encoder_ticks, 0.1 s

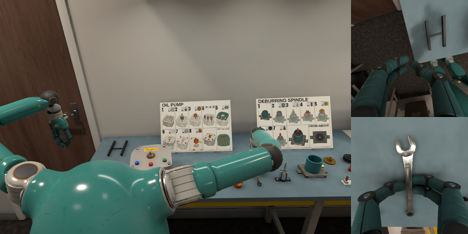R joints 60 84 -61 66 97 -72 81, 468 -588 -1, 0 -1 -100, 8 -100 1, 10, tips 0 -15 129, 12 12 130, -12 11 130. L joints 109 90 -80 107 -72 92 -67, 440 334 233, 0 0 -100, -30 -95 0, 3, tips 0 10 146, 12 -9 147, -12 -10 147. Torso joints 454. Base. Camera -464 -270 828, 89 6 -46, 4 -100 -6
2727,3004,1359,2794,3154,1225,2966,10,0,-15,129,12,12,130,-12,11,130,3293,3076,1134,3269,1233,3098,1290,3,0,10,146,12,-9,147,-12,-10,147,454,0,0,2048

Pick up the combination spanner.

2727,3005,1360,2795,3154,1224,2967,0,0,-13,128,12,9,129,-12,8,129,3293,3075,1134,3269,1233,3098,1290,2,0,10,146,12,-10,146,-12,-9,147,454,0,0,2048
